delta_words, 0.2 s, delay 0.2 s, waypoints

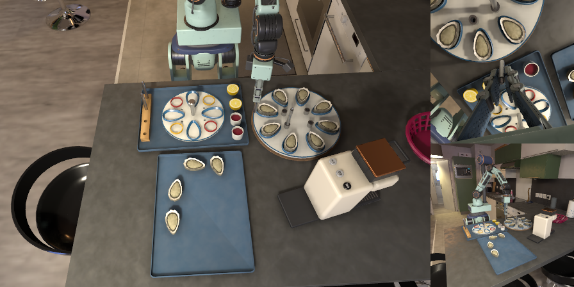R 140 812 720, 0 100 0, -15 0 -99, 11. Base. Camera 973, -1 84 54, 100 1 0

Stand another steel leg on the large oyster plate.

R right 118 up 1 away 18 tipnear 1 close 11 B500500500
